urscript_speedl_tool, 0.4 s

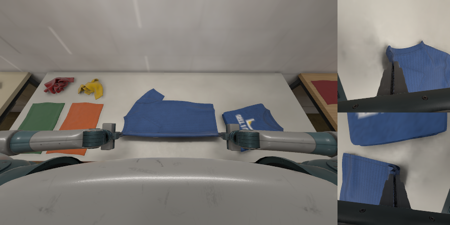R 325 716 221, 1 93 36, -1 36 -93, 4. L -303 715 224, 0 93 36, 0 -36 93, 3. Base. Head 0 62. Camera 1627, 0 88 47, 100 0 0

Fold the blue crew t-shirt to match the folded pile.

speedl(in_tool([0.000, 0.091, 0.037, 0.23, 0.00, 0.00]), a=5) # right
rq_move(251) # right
speedl(in_tool([0.000, -0.090, 0.038, -0.23, 0.00, 0.00]), a=5) # left
rq_move(250) # left
set_base([0.000, 0.000, 0.000])
set_head([0.00, 0.00])
